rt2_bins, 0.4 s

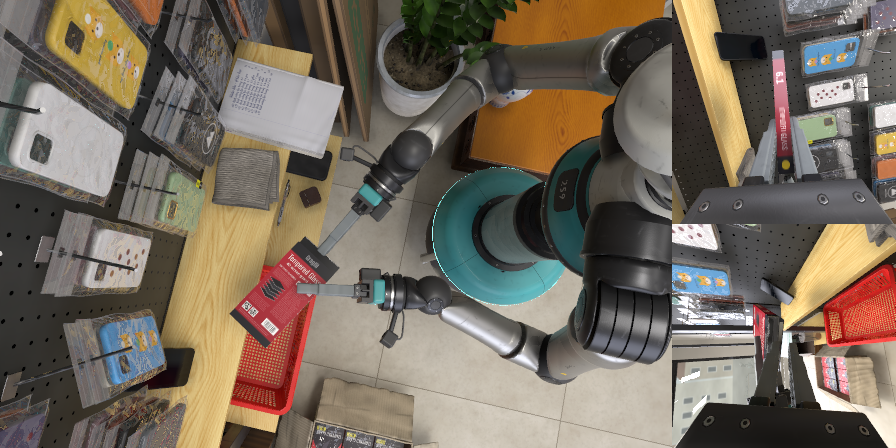R 429 157 136, 48 84 -27, -14 -24 -96, 12. L 451 238 152, 98 17 6, -5 -9 99, 16. Camera 391 213 1002, 3 -12 -99, -98 -22 -1

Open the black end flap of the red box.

0 133 137 130 128 128 128 217 128 128 128 128 128 128 254
